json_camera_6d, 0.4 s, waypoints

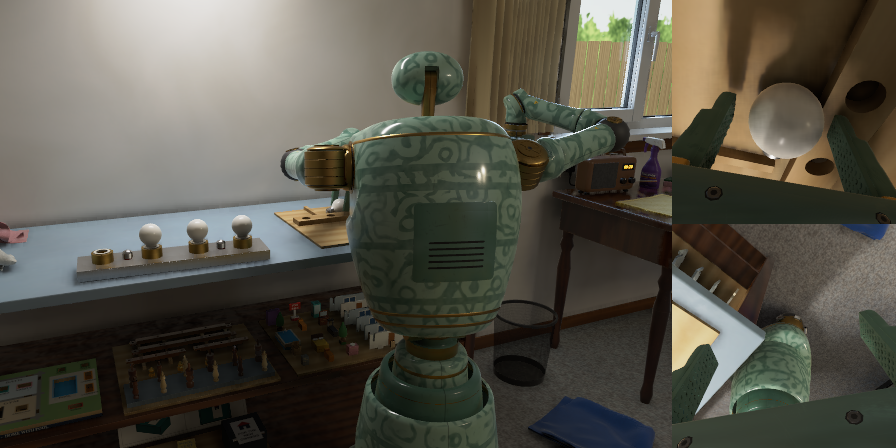R 539 -156 1798, -2 96 28, 98 7 -19, 110. L 13 -62 1927, -17 97 18, 48 24 -84, 72. Base. Camera 522, 1 -96 -28
{"right": {"position": [0.539, -0.156, 1.798], "rotation": [0.208, -0.269, 0.940, 0.978, 0.074, -0.195], "gripper": 0.110}, "left": {"position": [0.013, -0.062, 1.927], "rotation": [0.862, 0.055, 0.503, 0.477, 0.245, -0.844], "gripper": 0.072}, "base": [0.000, 0.000, 0.000]}

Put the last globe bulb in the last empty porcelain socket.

{"right": {"position": [0.539, -0.156, 1.798], "rotation": [0.208, -0.269, 0.940, 0.978, 0.074, -0.195], "gripper": 0.110}, "left": {"position": [0.014, -0.062, 1.927], "rotation": [0.862, 0.055, 0.503, 0.477, 0.245, -0.844], "gripper": 0.030}, "base": [0.000, 0.000, 0.000]}
